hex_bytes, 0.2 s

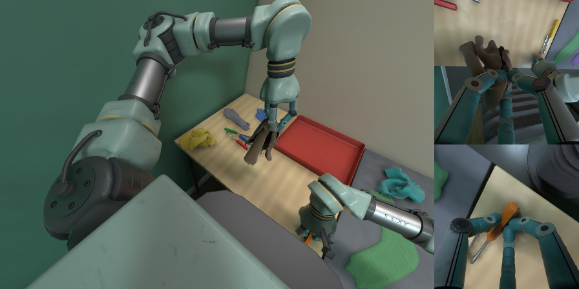R 313 576 80, 16 96 -23, -72 27 64, 10, tips 0 -17 146, 5 10 144, -7 9 144. L 179 304 323, 19 96 -18, 98 -20 -4, 1, tips 0 9 148, 8 -4 148, -7 -5 148. Base. Camera 599, 0 77 64, 100 0 0

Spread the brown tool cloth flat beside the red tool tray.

800800800800800800E838007B081583C8388177D983581A800800800800800800CD8800800800800800800800800800800800800
